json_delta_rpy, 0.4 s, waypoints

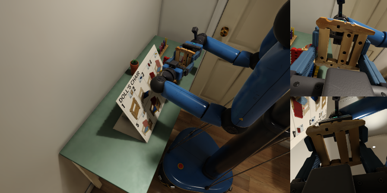R 377 1 273, -2 100 9, -99 -3 15, 83. L 372 13 244, 2 -100 -9, -99 -3 15, 94. Base. Camera 151 667 784, 34 -52 -79, -79 -61 6

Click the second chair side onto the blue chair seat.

{"right": {"position": {"x": 2.8, "y": -0.4, "z": -4.0}, "rotation": {"roll": -3.4, "pitch": -1.0, "yaw": 1.0}, "grip": 0.78}, "left": {"position": {"x": -2.4, "y": 36.0, "z": 0.0}, "rotation": {"roll": 0.1, "pitch": -0.1, "yaw": 0.0}}, "base": {"forward": 0.1, "left": 0.0, "turn_left": 0.0}}
